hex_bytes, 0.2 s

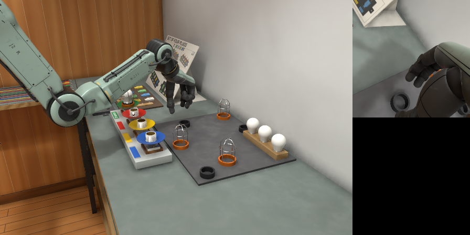R -1 419 1087, -2 100 -1, 63 2 78, 57, tips 19 17 149, 31 94 150, 8 93 150, -14 48 80. Base. Camera 512, -1 39 92, 100 3 0

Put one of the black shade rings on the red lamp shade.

76F8889657EC7FC7F783A800800800800800800800800800800800800800800800
